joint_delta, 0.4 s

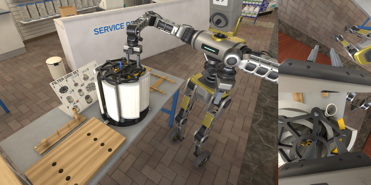R joints 120 55 -114 95 -73 89 1, 459 -300 371, 1 0 -100, -57 82 0, 60. L joints 113 64 -92 124 -71 100 12, 337 242 392, 0 0 -100, -77 -64 0, 39. Torso joints 486. Base. Camera 945 510 887, -42 -65 -63, -83 55 0

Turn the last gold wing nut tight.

R474468507408501501440499 L500498500499500500500500 B500500500
